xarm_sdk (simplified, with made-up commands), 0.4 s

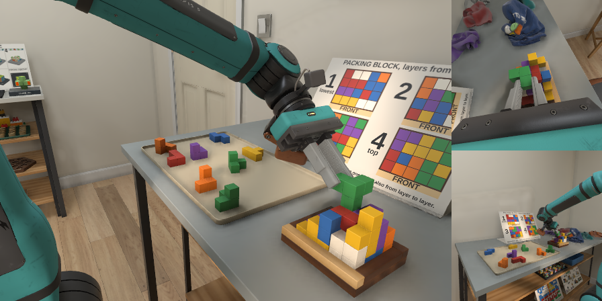R 411 -299 116, -20 -74 -64, -97 26 0, 20. Camera -19 -463 321, 68 64 -35, 68 -73 0
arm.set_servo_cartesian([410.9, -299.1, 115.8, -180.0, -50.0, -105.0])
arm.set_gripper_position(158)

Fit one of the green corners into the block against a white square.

arm.set_servo_cartesian([410.3, -299.9, 102.9, -179.9, -49.9, -105.1])
arm.set_gripper_position(0)
